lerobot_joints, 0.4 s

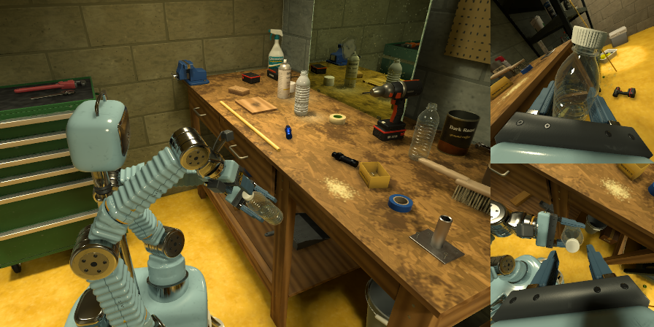R joints 51 -29 64 70 22 89 138, 331 -36 979, 51 39 -77, 80 -55 25, 54. L joints 51 -42 51 125 96 56 47, 412 4 872, 67 -73 -15, -63 -45 -64, 59. Torso joints 157. Camera 269 -759 1469, 9 86 -50, 99 -11 -1
{"right_j1.pos": 50.7, "right_j2.pos": -28.5, "right_j3.pos": 63.6, "right_j4.pos": 70.5, "right_j5.pos": 22.3, "right_j6.pos": 89.2, "right_j7.pos": 137.5, "right_grip.pos": 58, "left_j1.pos": 50.8, "left_j2.pos": -42.5, "left_j3.pos": 50.7, "left_j4.pos": 124.7, "left_j5.pos": 96.2, "left_j6.pos": 55.9, "left_j7.pos": 46.6, "left_grip.pos": 63, "t1.pos": 157.0}

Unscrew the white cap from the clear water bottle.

{"right_j1.pos": 50.9, "right_j2.pos": -29.4, "right_j3.pos": 64.6, "right_j4.pos": 75.7, "right_j5.pos": 22.9, "right_j6.pos": 84.3, "right_j7.pos": 136.5, "right_grip.pos": 49, "left_j1.pos": 50.8, "left_j2.pos": -42.5, "left_j3.pos": 50.6, "left_j4.pos": 124.7, "left_j5.pos": 96.2, "left_j6.pos": 55.9, "left_j7.pos": 46.5, "left_grip.pos": 61, "t1.pos": 157.1}
